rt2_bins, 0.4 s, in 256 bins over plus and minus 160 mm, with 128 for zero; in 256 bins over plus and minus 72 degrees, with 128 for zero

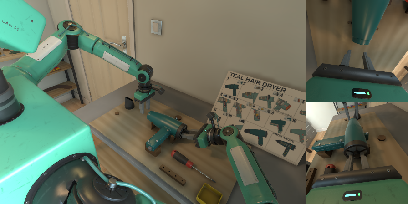R 584 -161 64, -1 88 -48, 100 1 0, 22. L 584 95 80, 0 1 -100, -100 -2 0, 38. Base. Camera 39 -394 651, 64 51 -58, 63 -77 2

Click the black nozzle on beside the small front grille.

0 128 128 128 128 128 128 226 139 194 141 136 128 127 167 128 128 128
